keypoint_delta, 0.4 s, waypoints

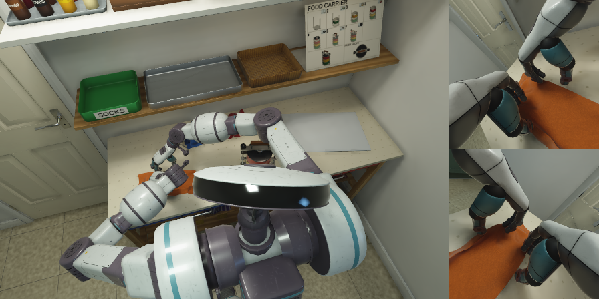R -340 1188 727, 0 100 -1, -93 0 -36, 49, tips 21 23 154, 30 93 155, 6 93 154. L -336 1186 612, -1 100 0, 94 1 -34, 50, tips 21 -23 153, 30 -93 154, 6 -93 154. Base. Camera 2036, -2 81 58, 100 2 0

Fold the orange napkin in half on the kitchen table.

R508523494490504496482494494t500500500m500500500 L508524500490504504482494507t500500500i500500500m500500500 B500500500
